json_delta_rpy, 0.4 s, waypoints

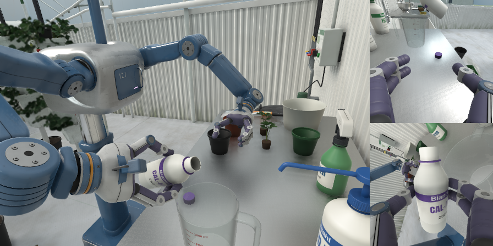R 571 -411 204, 39 81 -43, 33 -56 -76, 48, tips 0 -33 145, 12 33 146, -12 33 146. L 611 -89 121, -17 -95 -27, -98 17 0, 73, tips 0 46 145, 12 -44 146, -12 -44 146. Camera 760 -716 451, -40 83 -39, 91 40 -8

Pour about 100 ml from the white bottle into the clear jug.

{"right": {"position": {"x": 2.3, "y": 4.0, "z": -2.0}, "rotation": {"roll": 2.0, "pitch": 12.8, "yaw": 0.4}, "grip": 0.26, "thumb": {"thumb_x": 0.0, "thumb_y": 27.0, "thumb_z": -9.0}, "index": {"index_x": 0.0, "index_y": -22.1, "index_z": -6.0}, "middle": {"middle_x": 0.0, "middle_y": -22.1, "middle_z": -6.0}}, "left": {"position": {"x": -0.2, "y": 0.3, "z": -0.1}, "rotation": {"roll": 0.0, "pitch": 0.1, "yaw": 0.0}, "thumb": {"thumb_x": 0.0, "thumb_y": 0.2, "thumb_z": 0.0}, "index": {"index_x": 0.0, "index_y": -0.1, "index_z": 0.0}, "middle": {"middle_x": 0.0, "middle_y": -0.4, "middle_z": 0.0}}}
